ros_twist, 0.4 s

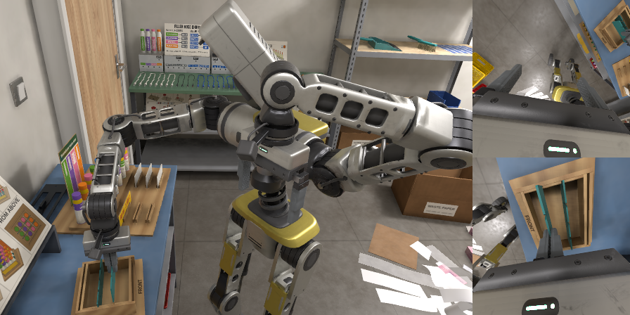R 476 -136 110, -1 0 -100, 89 -46 -1, 2. L 320 246 493, 0 0 -100, 0 -100 0, 110. Base. Camera 719 570 865, -61 -62 -50, -74 67 6

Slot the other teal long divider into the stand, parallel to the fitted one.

right_twist: {linear: {x: 0.002, y: -0.001, z: -0.006}, angular: {x: 0.00, y: 0.00, z: 0.00}}
right_gripper: {position: 0.000}
left_twist: {linear: {x: 0.000, y: 0.000, z: 0.000}, angular: {x: 0.00, y: 0.00, z: 0.00}}
left_gripper: {position: 0.110}
cmd_vel: {linear: {x: 0.000, y: 0.000}, angular: {z: 0.000}}
